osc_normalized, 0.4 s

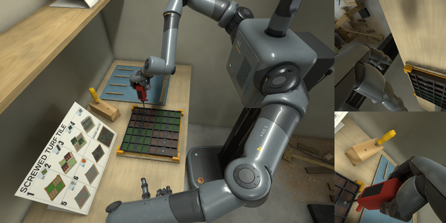R 559 -127 1099, -10 -25 -96, 93 -37 0, 35, tips 15 21 123, 26 72 125, 6 73 124, -14 43 57. L 486 367 1037, -3 -97 -24, 76 -18 63, 94, tips 17 8 123, 29 -101 125, 6 -103 125, -13 -40 67. Base. Camera 448 561 1726, -3 -63 -77, -100 5 0

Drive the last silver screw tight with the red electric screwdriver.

[0.000, 0.000, -0.007, 0.000, 0.000, 0.000, 0.59, 0.007, -0.002, 0.002, 0.000, 0.000, 0.000, 0.000, 0.000, 0.000, 0.000, 0.000, 0.000, 0.000, 0.000, 0.000, 0.000, 0.000, 0.000, -0.96, 0.000, 0.000, 0.000, 0.000, 0.000, 0.000, 0.000, 0.000, 0.000, 0.000, 0.000, 0.000, 0.000, 0.000, 0.000]
